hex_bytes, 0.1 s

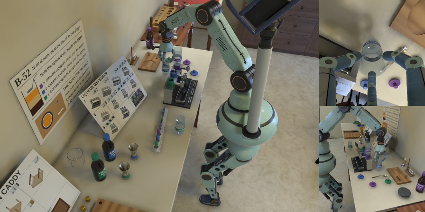R 46 975 1489, 0 100 0, 27 0 96, 48, tips 0 -32 146, 28 16 146, -27 16 146. Base. Camera 1094, 0 68 73, 100 0 0

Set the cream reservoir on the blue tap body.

8008007C28008007F2C54800800800800800800800800800800800800
